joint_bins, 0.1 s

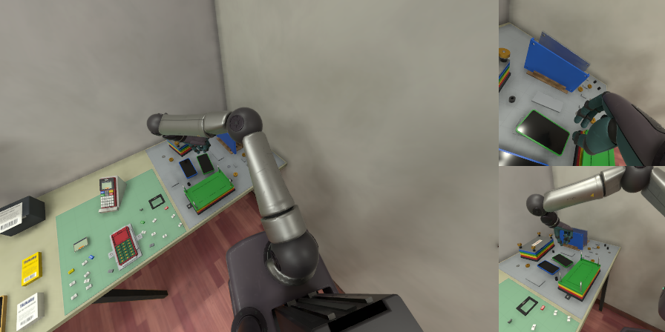R joints -8 62 51 61 108 -100 -47, 608 202 1000, -1 0 -100, 18 -98 0, 13, tips 15 33 124, 24 60 125, 6 60 125, -10 40 66, -21 39 59. Torso joints 721. Base. Camera 15 134 1599, 58 -17 -80, -28 -96 0

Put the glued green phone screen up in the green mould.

127 130 127 127 127 129 128 36 128 127 128 128 130 128 128 130 128 128 128 128 128 128 128 128 128 128 128
